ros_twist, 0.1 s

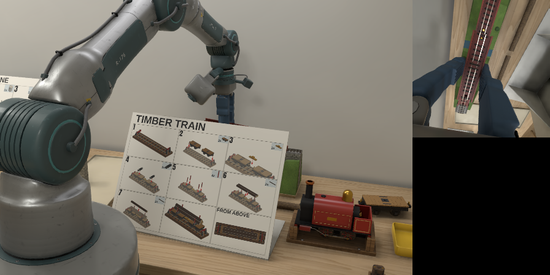R 748 93 1003, 1 -5 -100, -96 -26 0, 33. Base. Camera -391 -608 1439, 78 53 -33, 56 -83 1

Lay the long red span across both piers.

twist: {linear: {x: 0.003, y: 0.002, z: -0.058}, angular: {x: 0.00, y: 0.00, z: 0.00}}
gripper: {position: 0.000}
cmd_vel: {linear: {x: 0.000, y: 0.000}, angular: {z: 0.00}}
